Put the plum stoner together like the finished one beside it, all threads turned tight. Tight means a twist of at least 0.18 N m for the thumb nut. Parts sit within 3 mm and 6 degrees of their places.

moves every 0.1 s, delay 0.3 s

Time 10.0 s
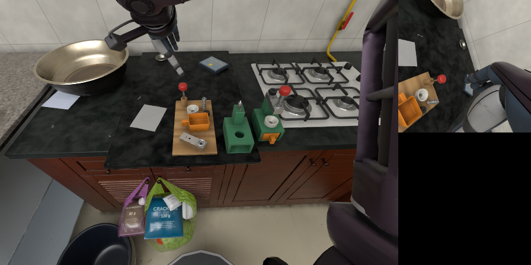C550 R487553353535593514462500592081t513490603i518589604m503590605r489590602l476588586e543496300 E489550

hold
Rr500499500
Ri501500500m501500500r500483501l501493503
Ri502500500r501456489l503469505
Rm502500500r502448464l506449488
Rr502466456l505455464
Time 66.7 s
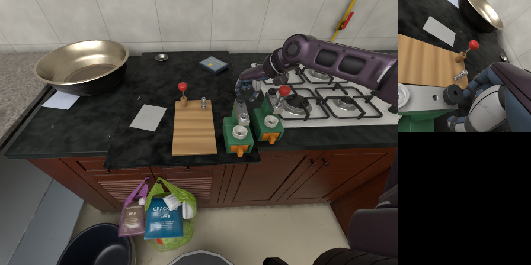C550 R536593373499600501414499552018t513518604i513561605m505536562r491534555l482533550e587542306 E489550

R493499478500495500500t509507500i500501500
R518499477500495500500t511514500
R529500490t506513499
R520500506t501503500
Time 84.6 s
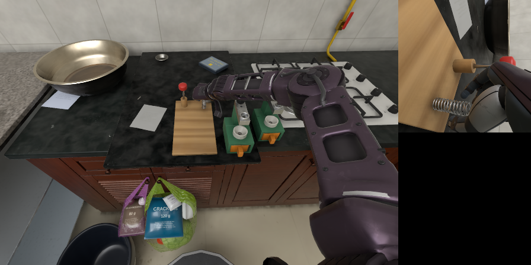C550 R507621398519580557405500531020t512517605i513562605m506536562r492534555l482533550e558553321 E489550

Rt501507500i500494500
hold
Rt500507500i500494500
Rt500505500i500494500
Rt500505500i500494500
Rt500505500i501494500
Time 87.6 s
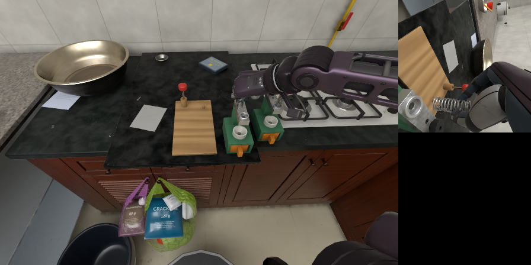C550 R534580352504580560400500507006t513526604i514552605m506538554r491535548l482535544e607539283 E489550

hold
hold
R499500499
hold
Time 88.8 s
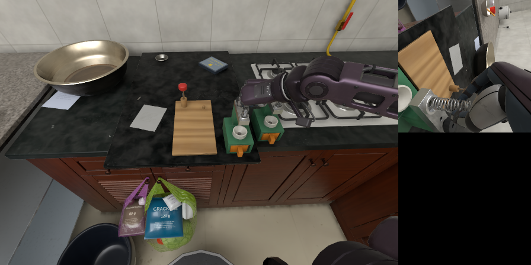C550 R536584350504580560400500506006t513526604i514552605m506538554r491535548l482535544e608541282 E489550

hold
R500500500
R501501501
R501503502501500500500
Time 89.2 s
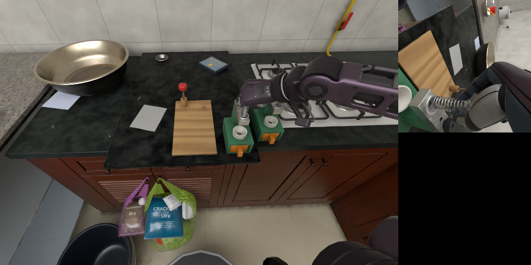C550 R536584350504580560400500506006t514526605i513553606m506538554r491535548l482535544e608541282 E489550

R501504501t499508498
R500504500
R499504499
R499505499
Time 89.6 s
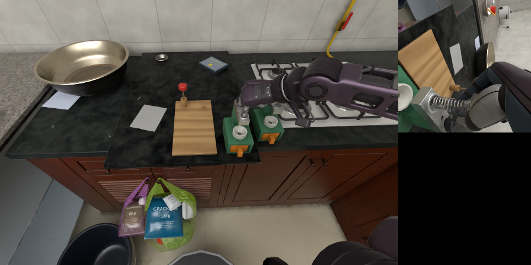C550 R537585351503580560400500505006t514526605i513553606m506538554r491535548l482535544e608541282 E489550

R499506499
hold
R499502499
R499499500
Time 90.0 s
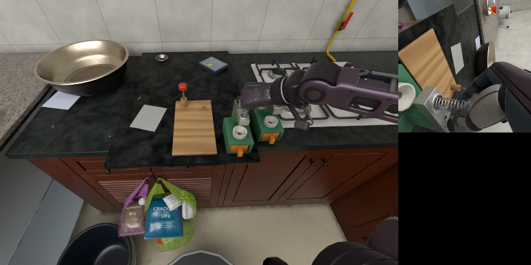C550 R537587351503580561400500505006t513526605i513552606m506538554r491535548l482535544e608542282 E489550

hold
hold
hold
hold
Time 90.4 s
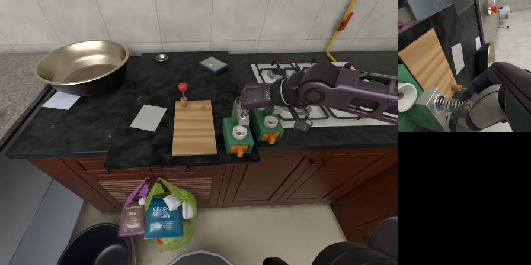C550 R537587351503580560400500506006t513526605i513552606m506538554r491535548l482535544e608542282 E489550

hold
Rt501504499i501495499
R498500499t499500500i500499500
Rt500498500i500502500
Rt500496500i500504500
Rt501490500i500511499m500500502r500500502l500500501
Rt500483500i500517499m500499503r500500503l500498502
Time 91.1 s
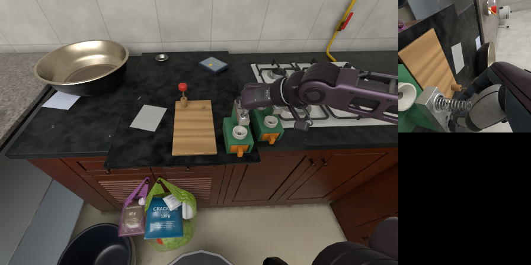C550 R537587351503580560400500506007t513526605i513553606m506538554r491535548l482535544e608542282 E489550

Rt500487499i500513499m500500505r500499503l500499502
Rm500500505r500500503l501498503
Rt500498500i500501500m499500505
Rr500500502l501499502
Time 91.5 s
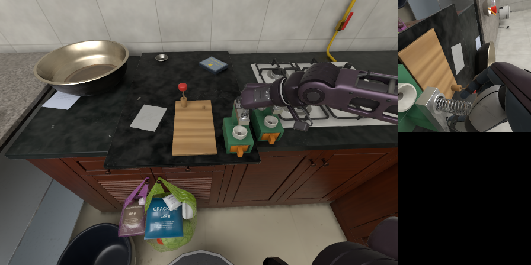C550 R537587351503580560400500505023t513516605i513564606m506537556r492535550l482534545e608542282 E489550

R499494498r500500502
R499483496l500500501
R496475497r500500501l500500501
R490475502500501500500r500499501l500500501
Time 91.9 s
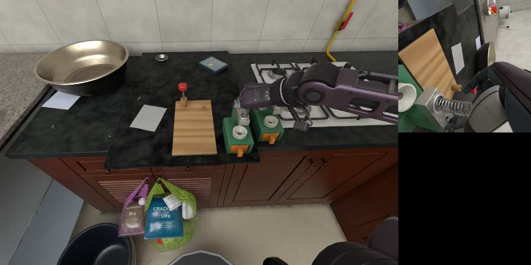C550 R537587351503580560400500505033t513508605i513570605m505537562r492535553l482532548e608542282 E489550

R480480513500502500500
R468489525500502500500l500501501
R459497535500503500500
R455503539500503500500e457479544
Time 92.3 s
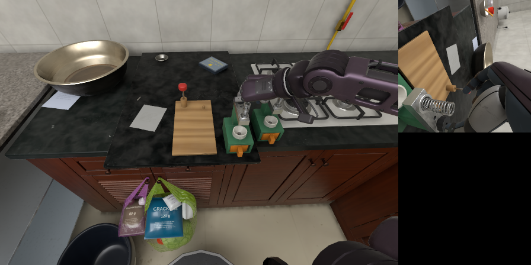C550 R535578351504580560400500506033t513508605i513570605m505537562r492534555l482532549e606538285 E489550

R454506541501503500500
R454509541501503500500
R454512540501503500500
R455514540501503500500
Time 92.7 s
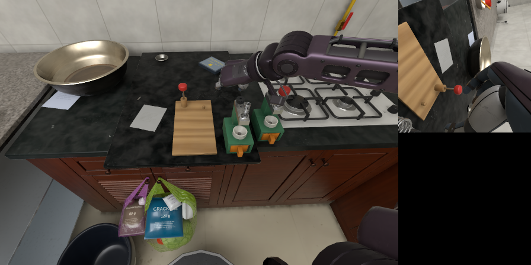C550 R522577362506580560400500509033t513508605i513570605m505537562r492534555l482533550e595532297 E489550

R455515540502503500500
R456517540502503500500e444512526
R459520538501503500500
R463523535501503500500
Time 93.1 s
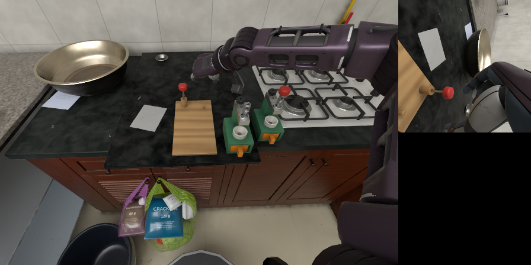C550 R503582380509580560401500514033t513508605i513570605m505537562r492534555l482533550e571532315 E489550

R471525529
R483524520501502500500
R493518511
hold
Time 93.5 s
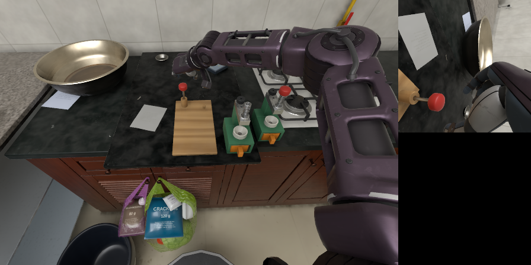C550 R489589393511580560401501517033t513508605i513570605m505537562r492534555l482533550e555537321 E489550

hold
hold
hold
hold
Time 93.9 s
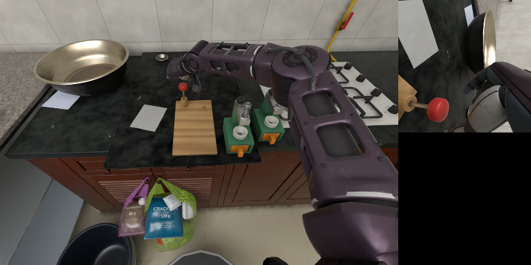C550 R485596399512579560402500519033t513508605i513570605m505537562r492534555l482533550e546545323 E489550

R500506501501500500500
R501513502
R501517503
R500517504
R500515504
